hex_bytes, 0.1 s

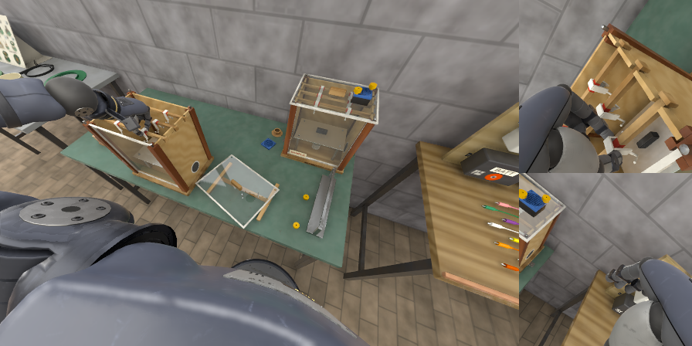R 491 145 219, 0 100 0, 36 0 93, 96, tips 15 -12 123, 21 106 124, 4 106 125, -13 107 122, -28 104 102. L -379 393 433, -30 95 12, -36 0 -93, 6, tips 15 -31 124, 16 -59 126, 7 -45 63, -10 -43 56, -22 -42 51. Base. Head 21 56. Camera 1419, 0 83 55, 100 0 0

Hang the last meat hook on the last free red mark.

80080080080080080000080080080080080080080080080080080080080080080080B7FF81A800800800FFF800800800800800800800800800800800800800800800800800800800800
